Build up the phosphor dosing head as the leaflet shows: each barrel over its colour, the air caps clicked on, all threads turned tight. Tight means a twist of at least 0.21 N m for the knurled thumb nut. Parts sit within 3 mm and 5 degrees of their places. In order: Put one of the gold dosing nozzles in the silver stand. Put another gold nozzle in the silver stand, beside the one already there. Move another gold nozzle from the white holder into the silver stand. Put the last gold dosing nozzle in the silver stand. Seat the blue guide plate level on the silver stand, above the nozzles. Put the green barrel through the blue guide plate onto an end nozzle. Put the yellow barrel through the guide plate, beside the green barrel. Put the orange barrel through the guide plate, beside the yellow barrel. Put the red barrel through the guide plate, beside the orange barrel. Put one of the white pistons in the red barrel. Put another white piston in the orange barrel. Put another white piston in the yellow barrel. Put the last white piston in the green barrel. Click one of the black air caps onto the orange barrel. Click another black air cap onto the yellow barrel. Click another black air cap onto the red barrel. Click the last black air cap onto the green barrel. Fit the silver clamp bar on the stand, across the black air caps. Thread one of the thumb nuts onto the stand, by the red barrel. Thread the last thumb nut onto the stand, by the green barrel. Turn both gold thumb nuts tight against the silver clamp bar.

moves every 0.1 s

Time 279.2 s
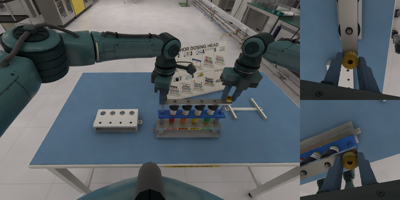C545 R578601354500600500597500476027e616544289 L513602354500600500464500407027e448533317 E500545

R500500500500558500500 L500500499501558500500
R500500500499558500500e499499501 L500500499501558501500
R500501500499558501500 L500500499501558501500
R500501500500558500500 L500500498500558501500
R500501500500558500500e500499500 L499500498500558501500e499502500
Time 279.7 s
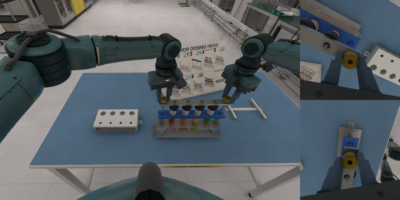C545 R578602354500600500526500404027e615545289 L513602354500600501401500486027e448536317 E500545

R500501500500558500500 L499500498500558501500
R500501500500558500500 L499500498500558501500
R500501500500558500500 L498500498500558501500e498501500
R500501500500558500500 L498500498500558501500
R500501500499558501500e500499500 L498500498500558502500
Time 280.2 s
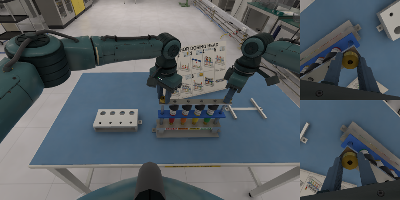C545 R578601354500600500429500430027e615545289 L514602354501600500440501580027e448537317 E500545

R500501500500557501500 L498500498501557502500
R500500500500557500500 L497500499501557502500
R500500500500558500500 L497500499501558502500e499501500
R500500500500558500500 L497500499501558501500
R500500500500558500500e500500500 L497500500501558501500
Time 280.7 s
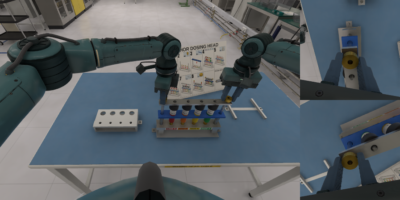C545 R578602354500600500404500527027e615545289 L514602354501600500539500592027e447539317 E500545

R500500500500558501500 L497500500501558501500
R500501500500558501500 L497500500501557501500e499501500
R500500500499558501500e501499499 L498500500502557501500
R500500500499558500500 L498500501502558501500e499500500
R500500500500558500500 L498500501501558501500
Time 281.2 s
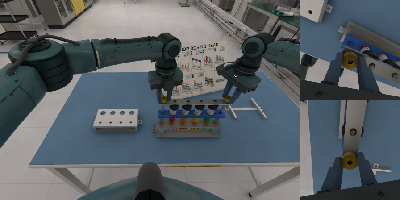C545 R578601354500600500466500594027e615545289 L513602353501600500598500521027e447539317 E500545

R500501500500557500500 L498500501501557501500
R500501500500557500500 L498500501501557501500e500500500
R500501500500558500500 L499501501501558501500
R500501500500554500500 L499501501501554501500
R500501500500534500500 L499500501501534500500
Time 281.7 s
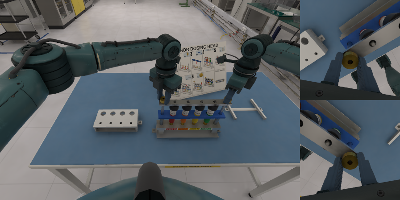C545 R578602354500600500569500573027e615546289 L513603354500600500563499423027e448541317 E500545

R500500500500513500500 L499500500501513500500
hold
hold
R500500500500500500510 L500500500500500500510
R500500500500500500508 L500500500500500500508
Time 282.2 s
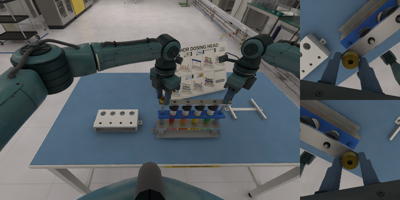C545 R578602354500600500572500569035e615547289 L513603354501600500559500419037e447541317 E500545

L500500500
hold
R500500500500496500500 L500500500500496500500
R500500500500477500500e500501500 L500500500500476500500e502496500
R500500500500455500500e499498502 L500500500500455500500
